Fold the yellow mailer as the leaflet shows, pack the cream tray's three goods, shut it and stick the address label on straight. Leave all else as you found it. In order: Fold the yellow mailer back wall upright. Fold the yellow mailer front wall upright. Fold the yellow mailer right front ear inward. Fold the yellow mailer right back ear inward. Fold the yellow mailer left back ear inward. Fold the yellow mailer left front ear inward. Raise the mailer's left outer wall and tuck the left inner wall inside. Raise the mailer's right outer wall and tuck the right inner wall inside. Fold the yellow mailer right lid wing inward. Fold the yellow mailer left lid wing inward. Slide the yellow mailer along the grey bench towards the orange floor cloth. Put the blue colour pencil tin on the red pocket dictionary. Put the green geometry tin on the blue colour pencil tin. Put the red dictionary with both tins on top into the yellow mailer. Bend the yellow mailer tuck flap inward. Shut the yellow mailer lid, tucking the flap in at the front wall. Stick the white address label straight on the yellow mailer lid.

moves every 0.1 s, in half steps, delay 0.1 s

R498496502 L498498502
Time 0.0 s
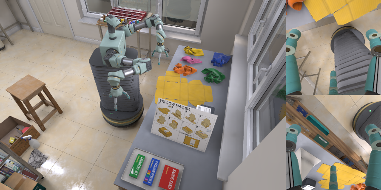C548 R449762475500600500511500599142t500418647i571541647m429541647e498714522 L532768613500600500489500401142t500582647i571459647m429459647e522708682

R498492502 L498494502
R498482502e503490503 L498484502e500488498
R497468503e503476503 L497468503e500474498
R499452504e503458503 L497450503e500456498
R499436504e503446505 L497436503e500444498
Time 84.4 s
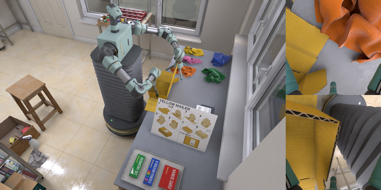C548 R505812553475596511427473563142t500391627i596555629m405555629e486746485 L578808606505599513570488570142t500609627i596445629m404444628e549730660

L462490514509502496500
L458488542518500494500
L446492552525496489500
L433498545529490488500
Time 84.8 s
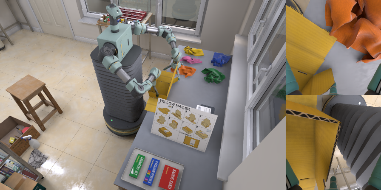C548 R505812553475596511427473563142t500391627i596555629m405555629e486746485 L572806608507598518570482569142t500609627i596445629m404444628e549728661

L420502536525490489500
L416502529518494494500
L412498518509502498500
L413494503502508502500
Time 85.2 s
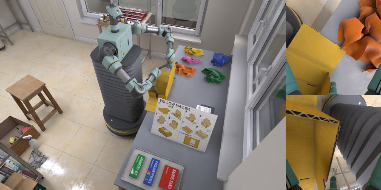C548 R505812553475596511427473562142t500391627i596555629m405555629e486746485 L560806614511595530565470570142t500609627i596445629m404445628e549726662

L418496480497512505500m501501501
L429500458494512509500
L442510436490510510500
L458520421483508511500e497538458
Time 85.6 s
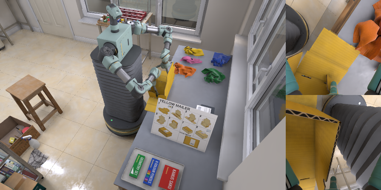C548 R505812553475596511427473563142t500391627i596555629m405555629e486746485 L548806611511595528570473566142t500609627i596445629m405446629e550726661

Rt500502502 L482530412477504509500m500498500
L503538411476502509500m500498499
L521538421476500509500m499498498
L529534435478500507500m499498498
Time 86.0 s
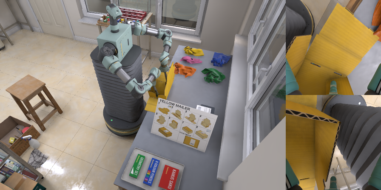C548 R505812553475596511427473562142t500391627i596555629m405555629e486746485 L545811598506598517572483567142t500609627i596445629m406446630e549732655

L525522460m498498497
L514512481i497500502m497498497
L505506495498500500500i497500502
L502502498i496500502m497499497
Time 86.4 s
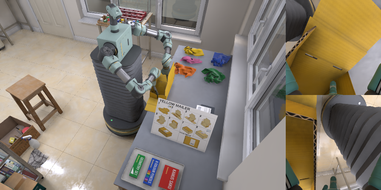C548 R505812553475596511427473562142t500391627i596555629m405555629e486746485 L548814591503600509573491568142t500609627i597445627m406444629e548737653

L505502497
Li498500501m498500498
L491494514505498497500m496500497
L476486536511498494500i501499499
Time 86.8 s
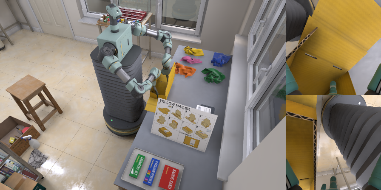C548 R505812553475596511427473562142t500391627i596555629m405555629e486746485 L548814591503600509573492568142t500609627i593446630m406445630e548737653

L470478555518498492500i502498498
L472474563521500490500
L485474570523500491500i502499499
Rt500503503 L500474574522498493500i501500499
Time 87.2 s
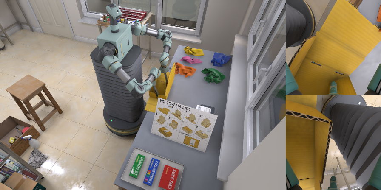C548 R505812553475596511427473562142t500391627i596555629m405555629e486746485 L544811599507598517572483567142t500609627i594445629m404445628e548734655

L520476576520496492500m499499499
L539476574515494495500m500499500
L557474559512506503500
L569472542507522514500m501500501
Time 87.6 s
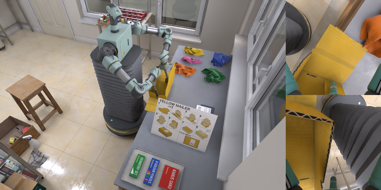C548 R505812553475596511427473562142t500390627i596555629m405555629e486746485 L547808611510596527570474566142t500609627i594445630m403444628e549729659

L574472525505534522500
Rt500504503 L577472515503540525500
L579478503504544521500
L581482495502548517500
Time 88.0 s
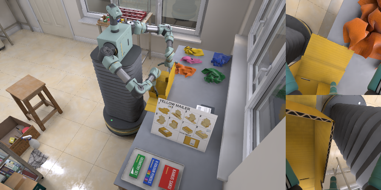C548 R505812553475596511427473563142t500391627i596555629m405555629e486746485 L558803615505596528583480553142t500609627i594445630m404444628e549725664

L583488487500550510500
L582490479498550508500
L582492473497550503500
L581494469498552502500
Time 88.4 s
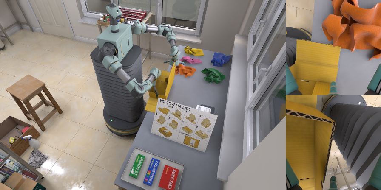C548 R505812553475596511427474563142t500391627i596555629m405555629e486746485 L571802614506596527595486529142t500609627i594445630m404444628e549725663

L580494464496552501500
L578494460496552499500
L572494461496550499500
L564496461498544500500
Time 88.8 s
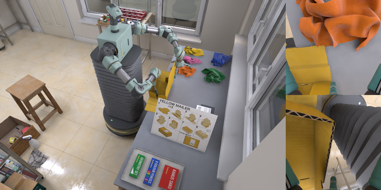C548 R505812553475596511427473563142t500391627i596555629m405555629e486746485 L583801608512597523599487503142t500609627i594445630m404444628e550727658

L551498462498538502500
L540498460498534502500
L523502442495534503500
L508506424492534507500
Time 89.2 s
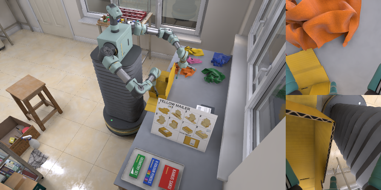C548 R505812553475596511427473563142t500391627i596555629m405555629e486746485 L591801603515597519598488482142t500609627i594445630m404444628e551728653

L498508416490532508500
L494506425492528507500
L482502451495518505500
L472496478
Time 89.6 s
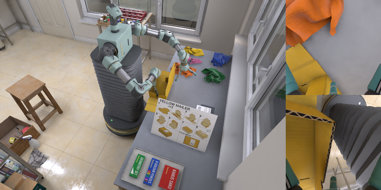C548 R505812553475596511427473562142t500391627i596555629m405555629e486746485 L592802590514598512594491466142t500609627i594445630m404444628e551731645

L475494494
L483496502
hold
L498500502500500500500
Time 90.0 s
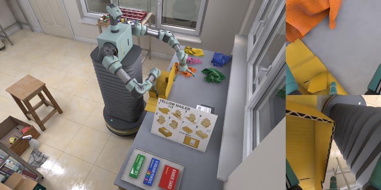C548 R505812553475596511427473562142t500391627i596555629m405555629e486746485 L588801589514598511593491464142t500609627i594445630m404444628e551731645

Rt500504504
hold
L498498500
L485496503
L476492505
L489494502
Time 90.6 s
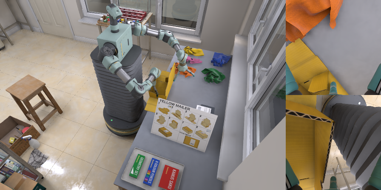C548 R505812553475596511427473562142t500390627i596555629m405555629e486746485 L588801589514598511593491464142t500609627i594445630m404444628e551731645

L512498501
Rt500505504 L523500509500496500500
L522498529503490497500
L518492567506478493500
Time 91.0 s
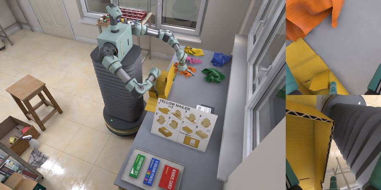C548 R505812553475596511427473562142t500390627i596555629m405555629e486746485 L587801590514598511593491464142t500609627i594445630m404445629e551730646

Rt500505504 L511486601510466490500
L487488604510458492500
L460496589507454495500
L435502572505452497500
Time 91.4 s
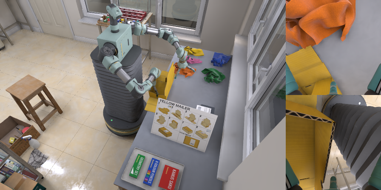C548 R505812553475596511427473562142t500391627i596555629m405555629e486746485 L589799602516597517597488478142t500609627i594445630m404445629e550728654

L420506564504450499500
L413506561502448498500
L409508558502448500500
L410508556502448500500
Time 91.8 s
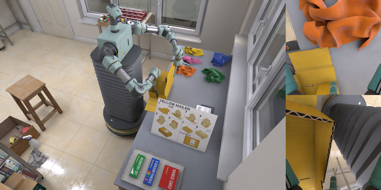C548 R505812553475596511427473562142t500391627i596555629m405555629e486746485 L578800613512597522599487504142t500609627i594445630m404445629e549726664

L408508554504448501500
Rt500505504 L403506550504448499500
L398506547505448495500
L390504545507452485500
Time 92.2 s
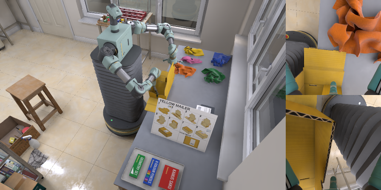C548 R505812553475596511427473563142t500391627i596555629m405555629e486746485 L564801622506596526594486530142t500609627i594445630m404445629e546725672

L382504544509456477500
L371508545510464474500e493508513
L367512549510472474500e493520503
L372518552
